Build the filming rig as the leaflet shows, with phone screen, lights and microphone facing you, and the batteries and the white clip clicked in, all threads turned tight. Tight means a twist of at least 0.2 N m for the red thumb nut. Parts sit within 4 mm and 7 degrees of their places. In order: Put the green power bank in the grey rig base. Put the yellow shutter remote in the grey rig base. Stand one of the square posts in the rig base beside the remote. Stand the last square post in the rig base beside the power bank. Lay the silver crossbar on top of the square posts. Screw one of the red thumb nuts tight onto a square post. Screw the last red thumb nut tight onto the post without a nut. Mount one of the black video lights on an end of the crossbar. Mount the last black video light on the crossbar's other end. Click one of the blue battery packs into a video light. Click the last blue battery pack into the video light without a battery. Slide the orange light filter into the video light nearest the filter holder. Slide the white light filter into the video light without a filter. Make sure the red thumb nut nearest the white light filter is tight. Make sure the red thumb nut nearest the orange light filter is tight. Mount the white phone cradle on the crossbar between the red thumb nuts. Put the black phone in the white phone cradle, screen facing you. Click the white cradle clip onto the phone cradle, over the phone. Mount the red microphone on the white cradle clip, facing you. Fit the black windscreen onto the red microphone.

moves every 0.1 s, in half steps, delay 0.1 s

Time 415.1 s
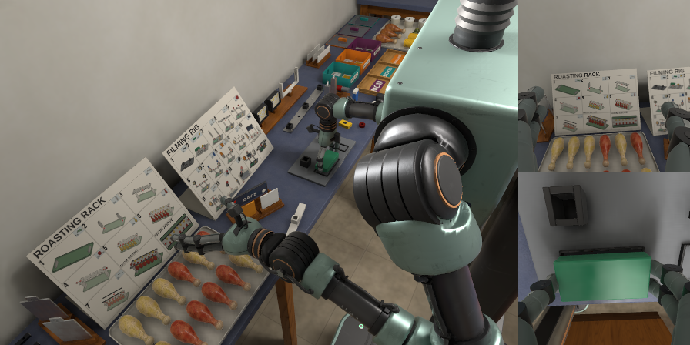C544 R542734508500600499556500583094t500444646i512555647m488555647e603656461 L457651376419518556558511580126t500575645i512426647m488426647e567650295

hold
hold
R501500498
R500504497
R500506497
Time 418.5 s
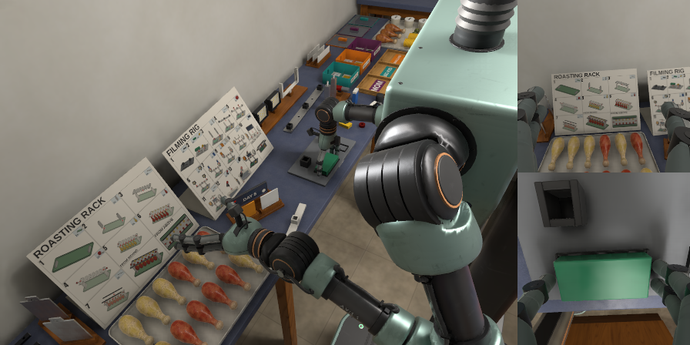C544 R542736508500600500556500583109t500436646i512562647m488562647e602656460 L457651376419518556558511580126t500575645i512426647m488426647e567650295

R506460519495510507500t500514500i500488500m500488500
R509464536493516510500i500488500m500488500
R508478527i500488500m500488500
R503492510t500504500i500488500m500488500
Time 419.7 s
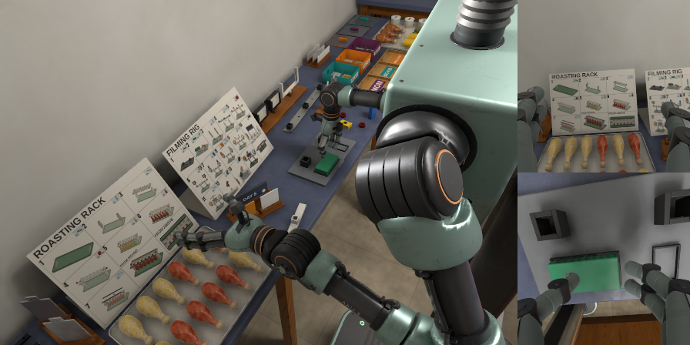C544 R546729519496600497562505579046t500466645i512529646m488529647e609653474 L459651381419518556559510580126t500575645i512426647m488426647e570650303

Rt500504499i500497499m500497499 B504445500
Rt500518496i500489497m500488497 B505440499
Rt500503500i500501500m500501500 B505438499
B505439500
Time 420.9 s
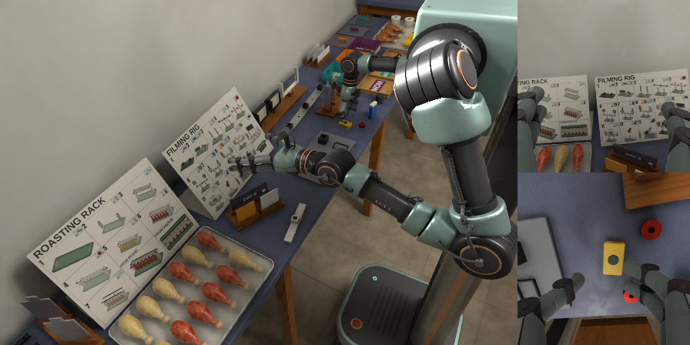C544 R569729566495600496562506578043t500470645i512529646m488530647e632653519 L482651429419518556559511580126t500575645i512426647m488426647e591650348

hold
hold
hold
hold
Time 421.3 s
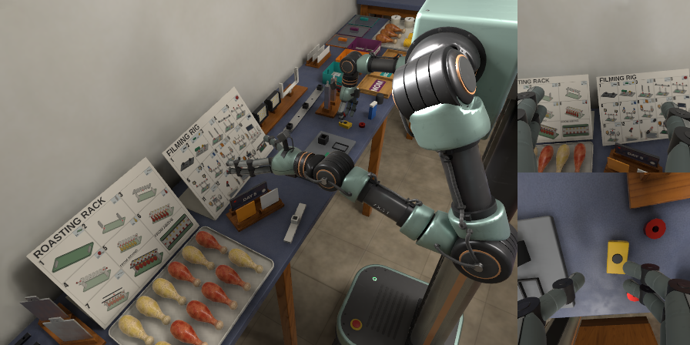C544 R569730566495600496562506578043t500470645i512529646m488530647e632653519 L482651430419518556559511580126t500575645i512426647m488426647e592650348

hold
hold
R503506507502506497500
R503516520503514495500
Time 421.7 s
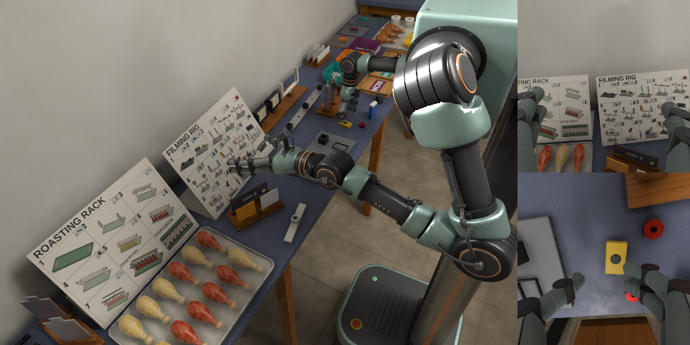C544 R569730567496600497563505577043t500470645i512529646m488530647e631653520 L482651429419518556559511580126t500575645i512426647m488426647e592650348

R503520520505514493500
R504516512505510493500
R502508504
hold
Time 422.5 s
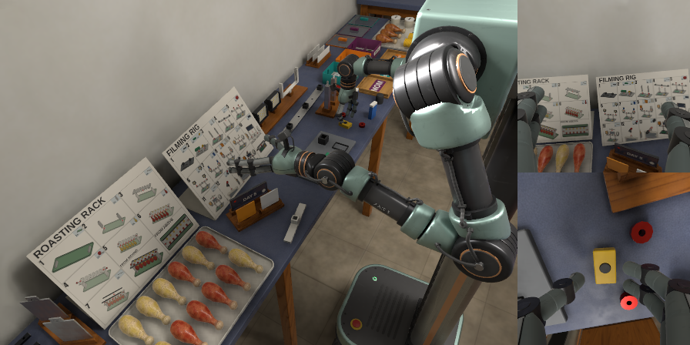C544 R570735570500600500569500572043t500470645i512529646m488530647e626653519 L482650429419518556559511580126t500575645i512426647m488426647e592650348

R504536498t500511500i500489500m500488500
R501526498t500504499i500497500m500496499
R501512498t500501500i500499500m500498500
Rt500504500i500496500m500495500
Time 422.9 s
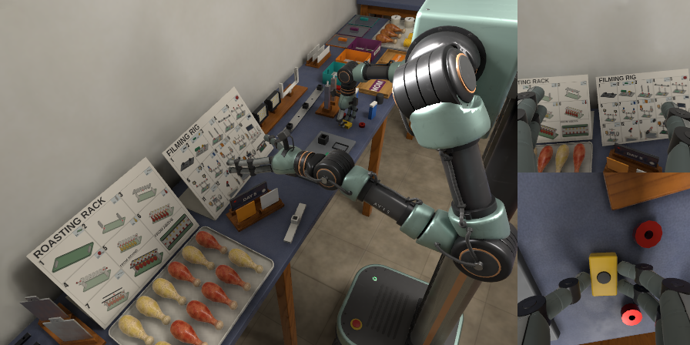C544 R570741570500600501569499572031t500476645i512524646m488523646e624653519 L482651430419518556559511580126t500575645i512426647m488426647e592650348

Rt500503500i500496500m500496500
Rt500504500i500496500m500496500
Rt500505498i500497499m500496498
Rt500513495i500491497m500490496
Rt500521492i500485495m500484494
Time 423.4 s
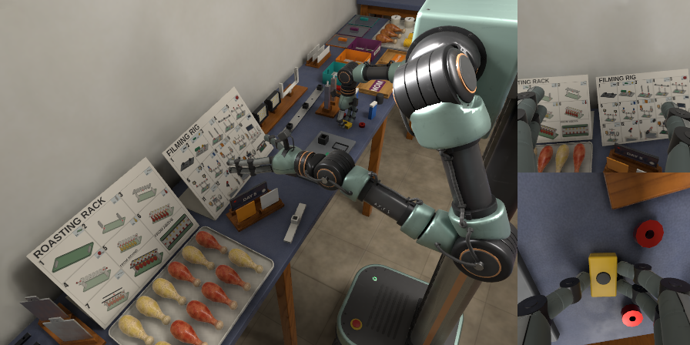C544 R570741570500600501569499572026t500478645i512522646m488521647e624653519 L482651430419518556559511580126t500575645i512426647m488426647e592650348

Rt500520492i500485495
Rt500520492i500484495m500483495
Rm500483494
hold
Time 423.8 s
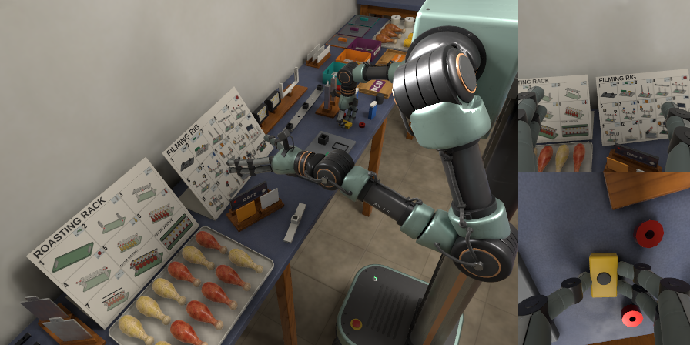C544 R570741570500600501569499572024t500479645i512521646m488520646e624653519 L482651430419518556559511580126t500575645i512426647m488426647e592650348

hold
R498484489500496500500
R493472475500494500500
R487470449498492499500
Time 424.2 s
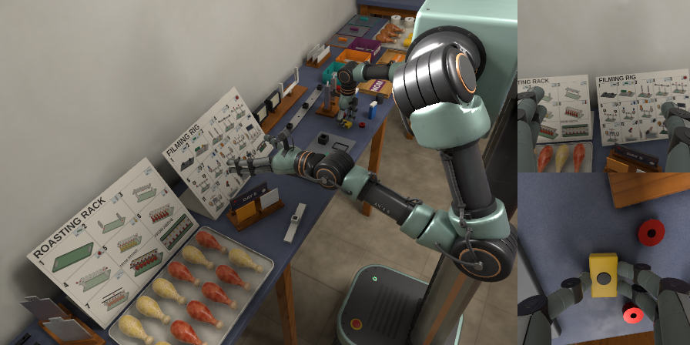C544 R570739568500600501567499574024t500479645i512521646m488520646e626654517 L482651430419518556559511580126t500575645i512426647m488426647e592650348

R481472423498490499500
R474472401498484499500
R473476396500478500500
R471488399500482500500
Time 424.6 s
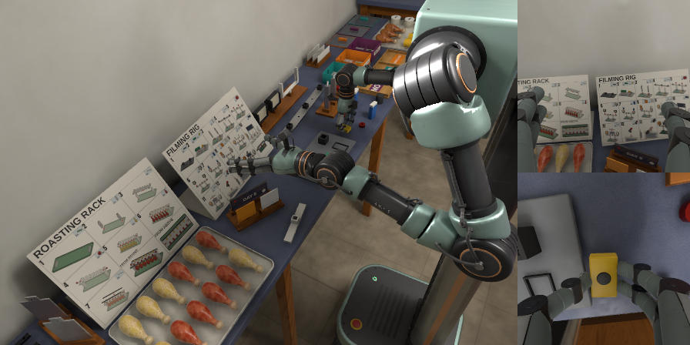C544 R565733549501600500558499581024t500479645i512521646m488520646e628659505 L482651429419518556559511580126t500575645i512426647m488426647e592650348

R473502407502490501500
R476508429502494501500
R483508448502496501500
R491504471
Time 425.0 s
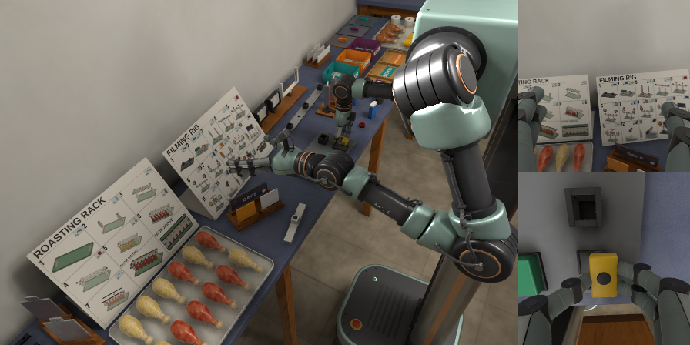C544 R559735533500600502554498584024t500479645i512521646m488520646e626661492 L482651429419518556559511580126t500575645i512426647m488426647e592650348

hold
hold
hold
hold
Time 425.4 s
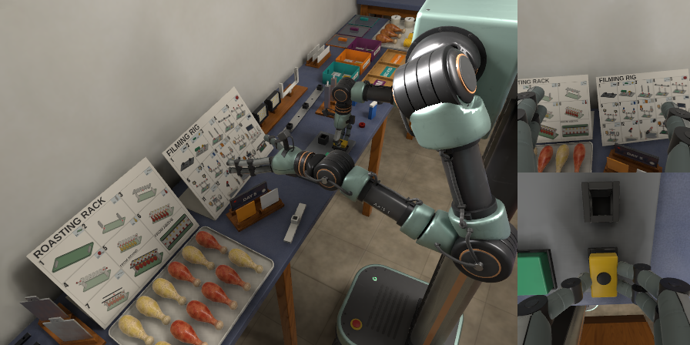C544 R559735532500600502554499584024t500479645i512521646m488520646e626661491 L482651429419518556559511580126t500575645i512426647m488426647e592650348

R501500498
R501504498499498502500
R501506498
R503508500
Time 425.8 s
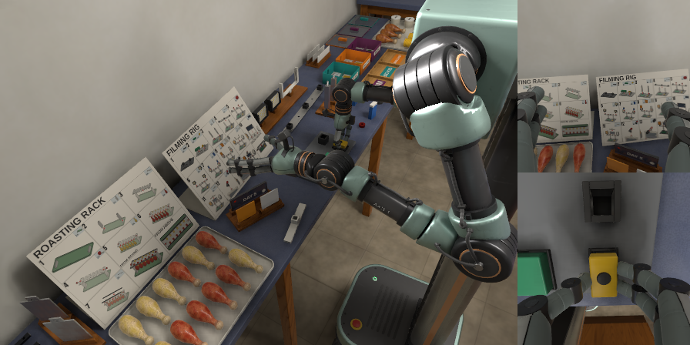C544 R559736532500600501553499585024t500479645i512521646m488520646e626661491 L482651429419518556559511580126t500575645i512426647m488426647e592650348

R503508500
R500508500
R500508500
R501508498
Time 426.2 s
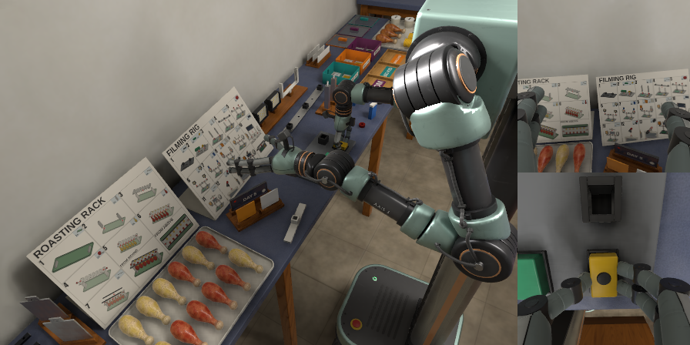C544 R559738532500600501553499585024t500479645i512521646m488520646e625661491 L482651429419518556559511580126t500575645i512426647m488426647e592650348

R501508498
R501498498
hold
hold
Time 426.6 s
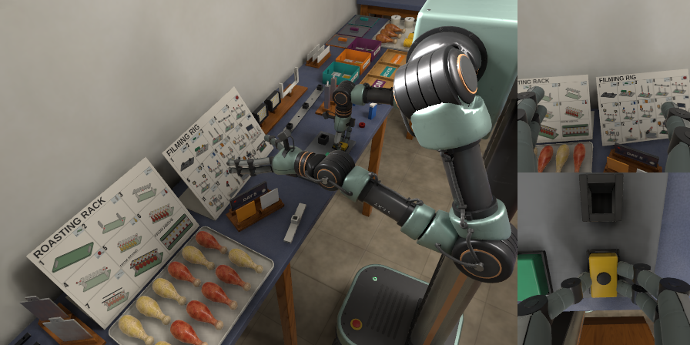C544 R559738532500600501553499585024t500479645i512521646m488520646e625661491 L482651429419518556559511580126t500575645i512426647m488426647e592650348

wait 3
Rt500517494i500486496m500486496
Rt500507498i500494499m500494499
Rt500499500i500501500m500501500
Rt500498500i500502500m500502500
Rt500498500i500503500m500503500
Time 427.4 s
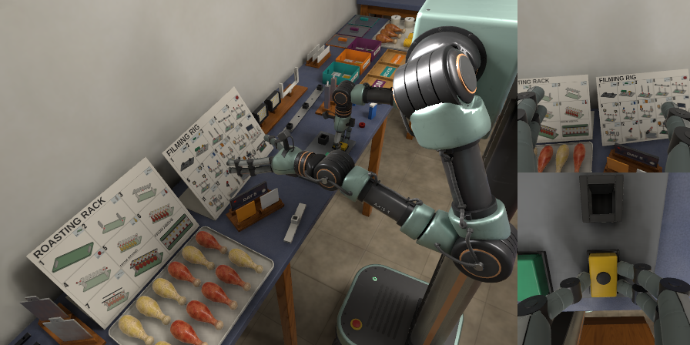C544 R559738532500600501553499585028t500477645i512523647m488522647e625661491 L482651429419518556559511580126t500575645i512426647m488426647e592650348

Rt500497500i500504500m500504500
Rt500497500
Rt500497500m500503500
Rt500498500i500502500m500502500
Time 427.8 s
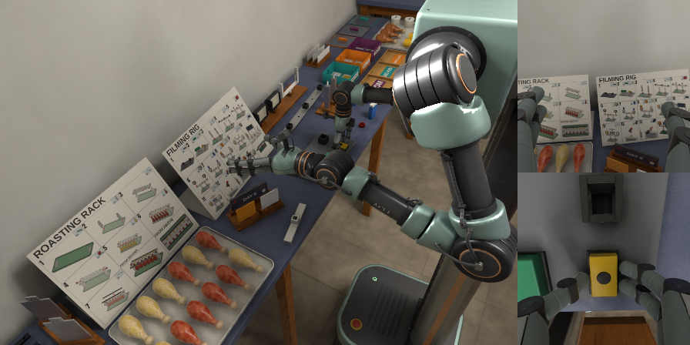C544 R559738532500600501553499585037t500473645i512527647m488526647e625661491 L482651429419518556559511580126t500575645i512426647m488426647e592650348

Rt500498500
Rm500501500
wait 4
R502486501
R502468504
R504462522503500507500
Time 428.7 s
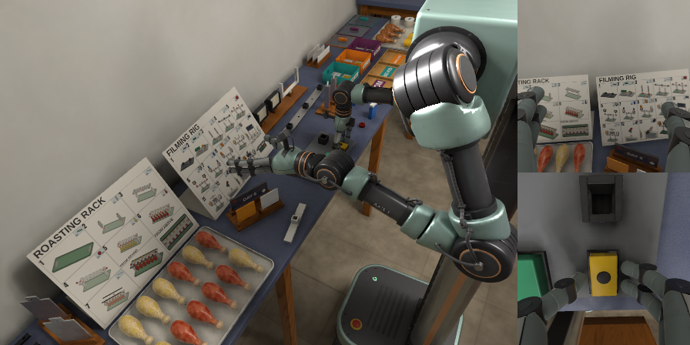C544 R559736533499600501553499585038t500472645i512527647m488527647e626661491 L482651429419518556559511580126t500575645i512426647m488426647e592650348

R504464547505500513500t500502500i500497500m500497500
R506462571505500518500t500504499i500496499m500497499
R506458585505500521500t500501500i500498500m500498500
R509454592507500522500t500505499i500496499m500496499
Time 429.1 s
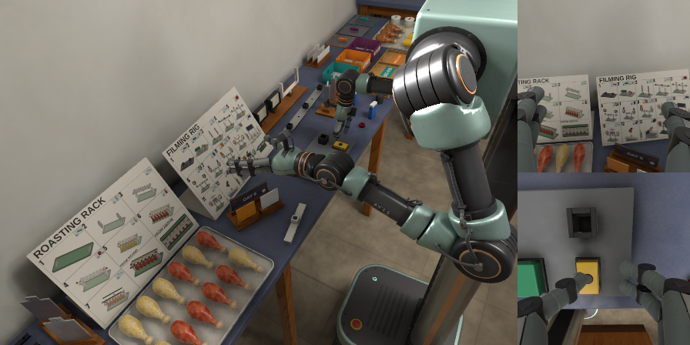C544 R559728544489599504553502585034t500474645i512525646m488525646e634659502 L482651429419518556559511580126t500575645i512426647m488426647e592650348

R509454592508500523500t500500501i500500501m500500501
R511452591509500526500
R513452590509500526500i500501500m500501500
R514452588510500527500
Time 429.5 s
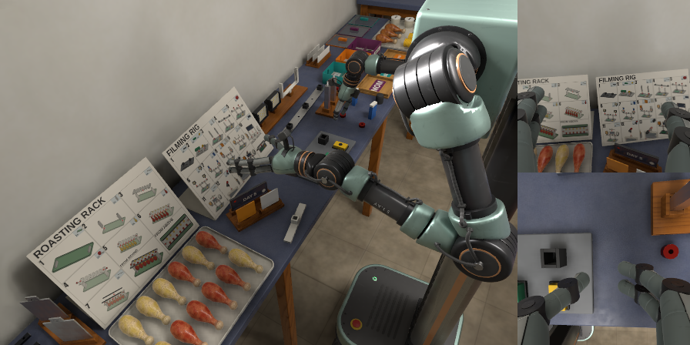C544 R561718564472596510552506585033t500474646i512525647m488524647e645651519 L482651430419518556559511580126t500575645i512426647m488426647e592650348

R515452589511500530500
R517450590512500531500
R518452586515500530500
R518454589521502529500
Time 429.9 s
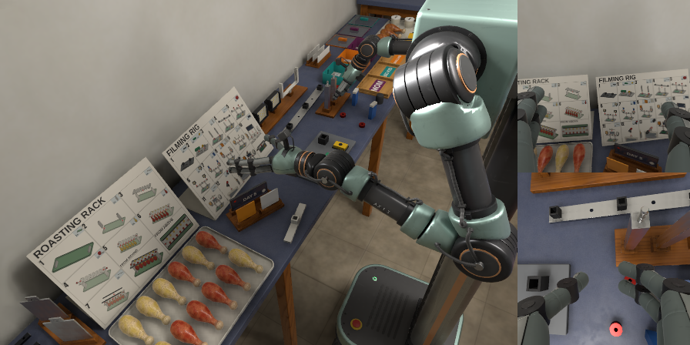C544 R563708584453586517550510586033t500474646i512524646m488524646e656638531 L482650430419518556559511580126t500575645i512426647m488426647e592650348

R516458588525504530500
R508476582528506527500
R499494578529506521500
R492506556524506517500
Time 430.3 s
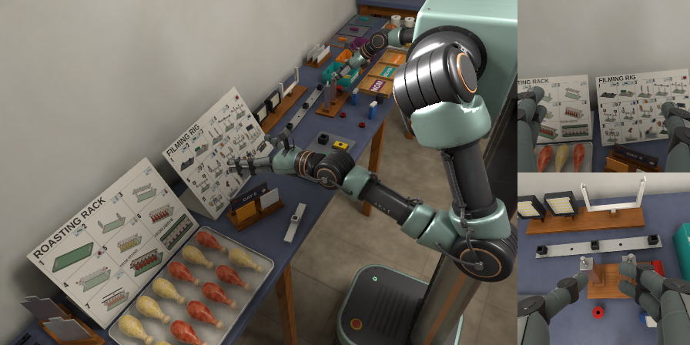C544 R565701603437571533551505586033t500474646i512524646m488524646e658635534 L483650430419518556559511580126t500575645i512426647m488426647e592650348

R492510531515504513500
R496508512509502509500
hold
hold
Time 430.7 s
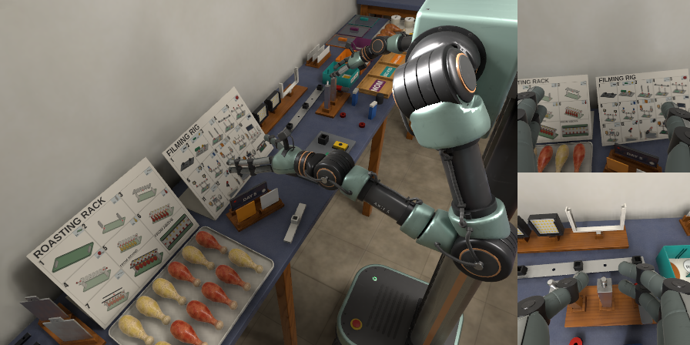C544 R564703610433561541553501585033t500474646i512524646m488524646e655638532 L482651430419518556559511580126t500575645i512426647m488426647e592650348

hold
hold
hold
R499496494
hold
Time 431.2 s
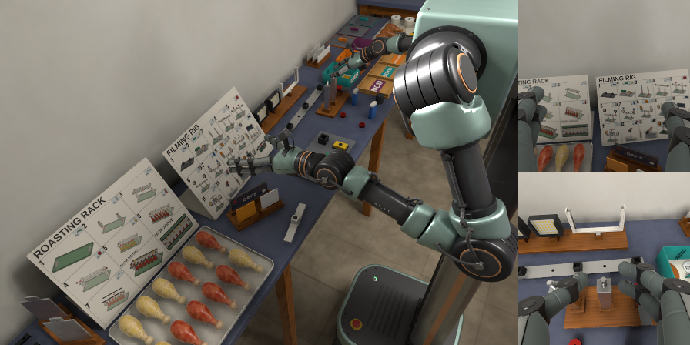C544 R564703610433561541553501585033t500474646i512524646m488524646e655638532 L482651430419518556559511580126t500575645i512426647m488426647e592650348

hold
R501498498
hold
R500504497
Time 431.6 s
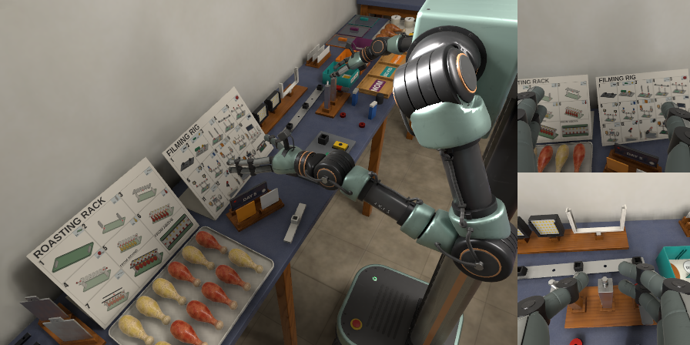C544 R564703610433561541553501585033t500474646i512524646m488524646e655638532 L482650430419518556559511580126t500575645i512426647m488426647e592650348

R498518499501500498500
R500532500
R500542500
R500540500t500507499i500494500m500494500
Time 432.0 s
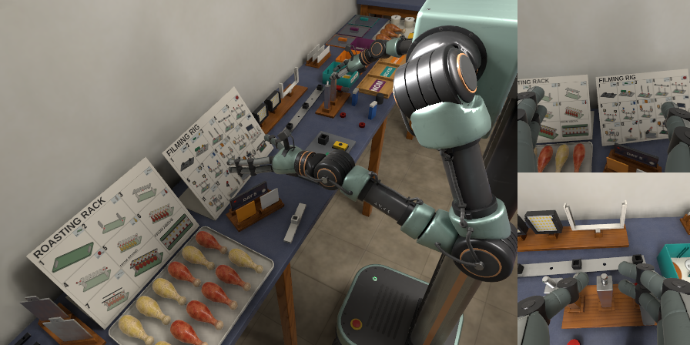C544 R564708610433562541553500585033t500474646i512524646m488524646e650641530 L482650430419518556559511580126t500575645i512426647m488426647e592650348

R500532497t500506499i500497500m500497500
R501520496t500513496i500491498m500491498
Rt500504500i500496500m500496500
Rt500502501i500496501m500497501
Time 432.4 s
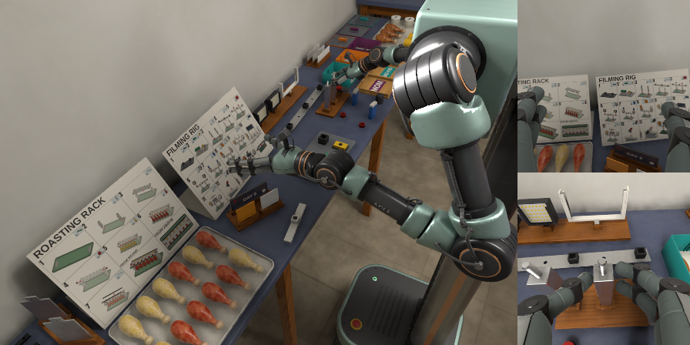C544 R564715610433562542553500585018t500483644i512518646m488518646e647644529 L482651430419518556559511580126t500575645i512426647m488426647e592650348

Rt500504499i500496499m500496499
Rt500519491i500486494m500486494
Rt500531481i500477488m500476488
Rt500531480i500476488m500476488
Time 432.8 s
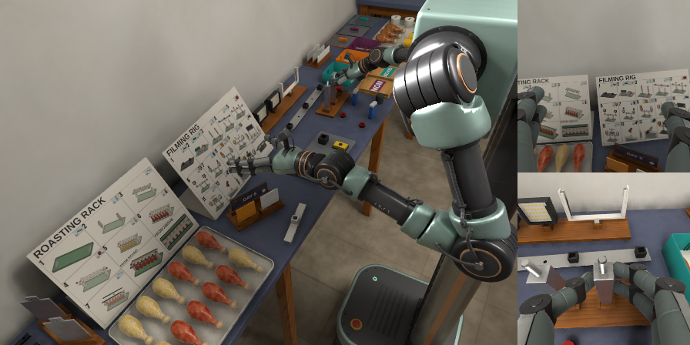C544 R564715610433562542553500585014t500485644i512516646m488516645e647644529 L482651430419518556559511580126t500575645i512426647m488426647e592650348

Rt500532481i500475488m500474488
Rt500531482
hold
hold
R500494497501502498500
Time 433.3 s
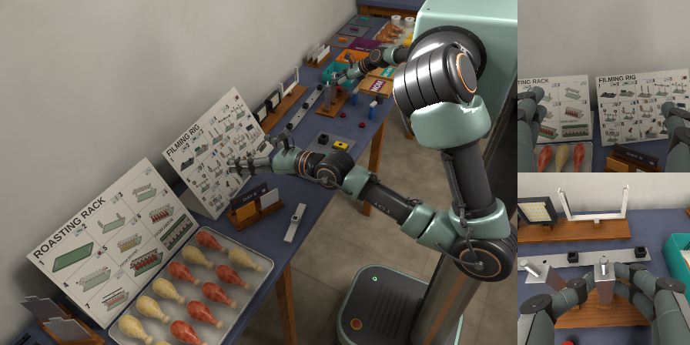C544 R564715610433562542553500585013t500486643i512516645m488516645e647644529 L482650430419518556559511580126t500575645i512426647m488426647e592650348

R500488497501504498500
R500474497501504498500
R500462497
R500458497500502500500
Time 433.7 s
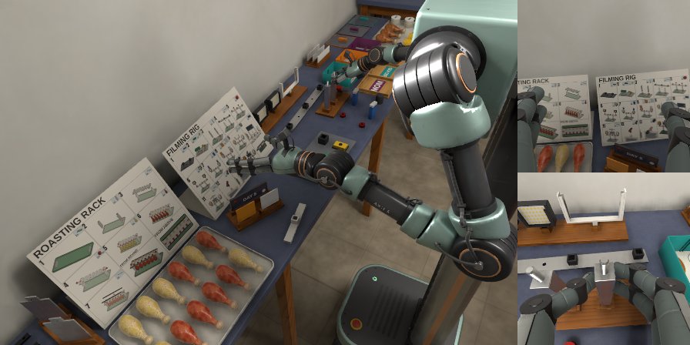C544 R563710610435562544555498584013t500486643i512516645m488516645e650642530 L482651430419518556559511580126t500575645i512426647m488426647e592650348

R501462498
R501476498
hold
R500496497
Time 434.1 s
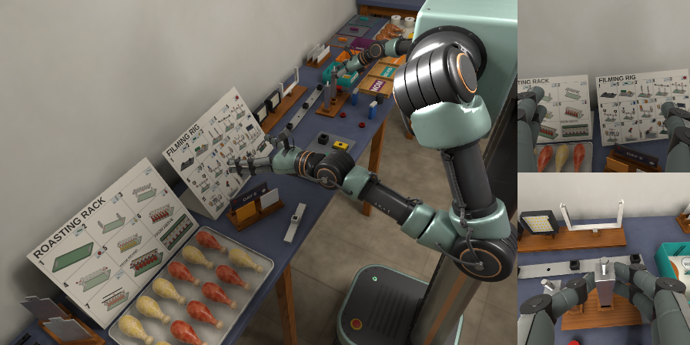C544 R563706610435562544555499583013t500486643i512516645m488516645e652640531 L482651430419518556559511580126t500575645i512426647m488426647e592650348

hold
R502496494
R508496479498500499500
R512494459
R513492436496500499500
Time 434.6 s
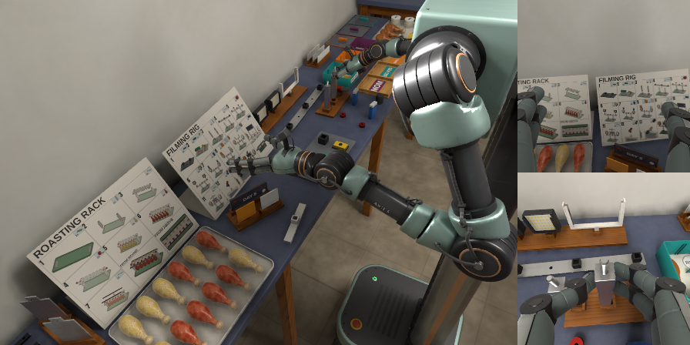C544 R564705606436563543555499583013t500486643i512516645m488516645e656639530 L482651430419518556559511580126t500575645i512426647m488426647e592650348

R509490418493498500500
R492490404493498500500
R473492400496500499500
R459496402
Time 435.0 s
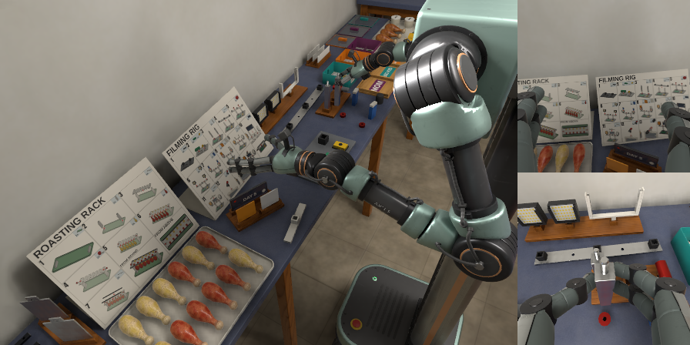C544 R563704587436565540555502584013t500486643i512516645m488516645e664639524 L483650430419518556559511580126t500575645i512426647m488426647e592650348

R453496403500502500500
R453496403503504500500
R455496404504504501500
R459498405504502501500
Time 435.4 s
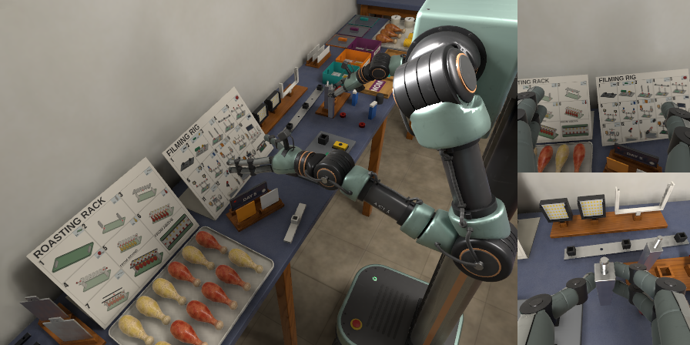C544 R553704567437565543557501582013t500486643i512516645m488516645e660650508 L482651430419518556559511580126t500575645i512426647m488426647e592650348

R463498403504500501500
R467498411504500501500
R473500420504502501500
R481504437
